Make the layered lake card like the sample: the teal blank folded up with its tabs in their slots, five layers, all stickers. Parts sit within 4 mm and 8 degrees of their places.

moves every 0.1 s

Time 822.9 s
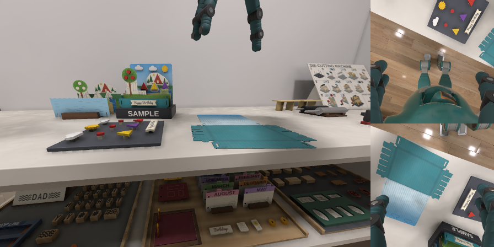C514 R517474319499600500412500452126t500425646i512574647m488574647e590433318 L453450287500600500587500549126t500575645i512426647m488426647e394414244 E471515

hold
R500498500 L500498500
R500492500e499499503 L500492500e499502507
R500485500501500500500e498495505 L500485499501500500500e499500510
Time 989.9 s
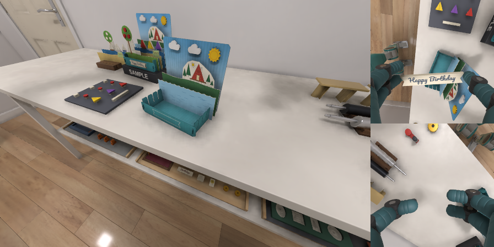C543 R563489304500600500408500461037t500472629i512527631m488526631e616442250 L457489323500600500529500596091t500555645i512450647m488445646e391439290 E511543

B488531487
B488533487
B488535486
B487536486
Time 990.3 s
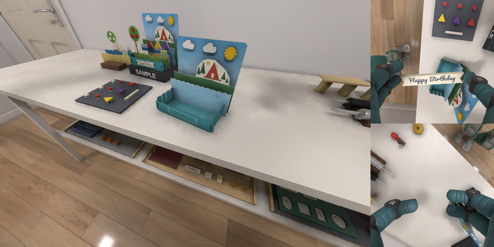C543 R563489304500600500408500460037t500472629i512527631m488526631e616442251 L457489323500600501529500596091t500555645i512450647m488445646e391439290 E511543

B486537485
B486538485
B486539485
B486539484
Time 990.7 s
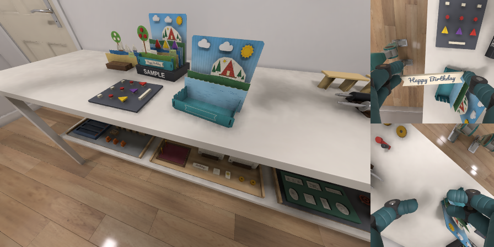C543 R563489304500600500408500460037t500472629i512527631m488526631e616442251 L457489323500600501529500596091t500555645i512450647m488445646e391439290 E511543

B486539484
B487538485
B487538485
B487536486
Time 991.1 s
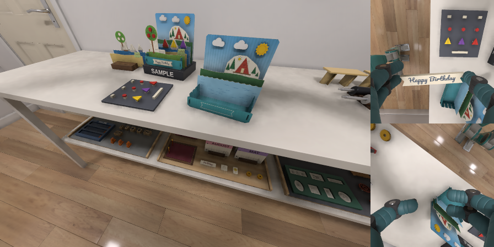C543 R563489304500600500408500461037t500472629i512527631m488526631e616442251 L457489323500600501529500596091t500555645i512450647m488445646e391439290 E511543

B487535486
B488533487
B488531487
B489528488
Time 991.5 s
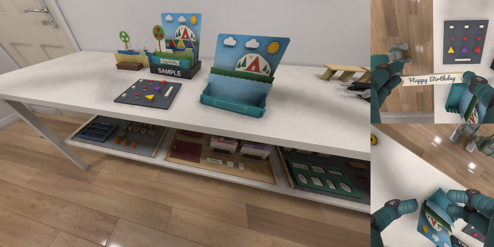C543 R563489304500600500408500461037t500472629i512527631m488526631e616442251 L457489323500600501529500596091t500555645i512450647m488445646e391439290 E511543

B491526490
B492524491
B492521492
B493517493
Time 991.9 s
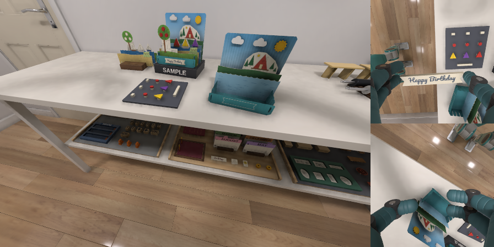C543 R563489304500600500408500461037t500472629i512527631m488526631e615442250 L457489323500600500529500596091t500555645i512450647m488445646e390439290 E511543

B495514494
B496511495
B497507497
B499504499
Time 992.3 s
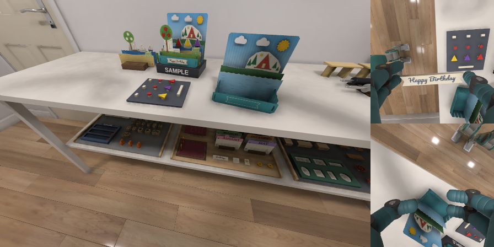C543 R563489304500600500408500461037t500472629i512527631m488526631e615442250 L457489323500600500529500596091t500555645i512450647m488445646e390439290 E511543

hold
hold
hold
hold
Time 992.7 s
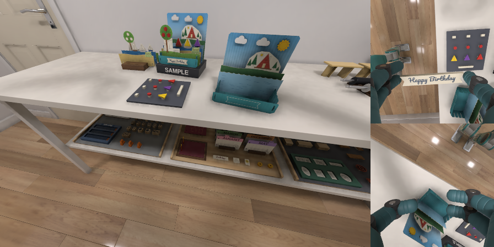C543 R563489304500600500408500461037t500472629i512527631m488526631e614442250 L457489323500600500529500596091t500555645i512450647m488445646e389439290 E511543

hold
R496508504500511500500t500505500i500495500m500495500 L509511502506508498500
R493517509500523500500 L519522505512515496500
R491523512500529500500i500495500m500495500 L524528507515519496500
